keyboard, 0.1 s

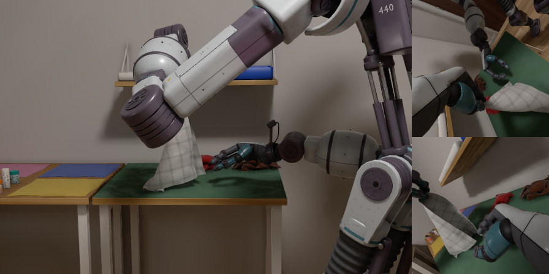R 37 366 1920, -90 39 -22, -24 -1 97, 33, tips 21 31 154, 30 84 155, 5 84 155. L -61 166 1926, -31 72 62, -95 -26 -18, 0, tips 19 -51 154, 30 -65 156, 5 -63 155. Base. Camera 1202, 0 14 99, 100 1 0

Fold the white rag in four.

R> a7 f5 j1
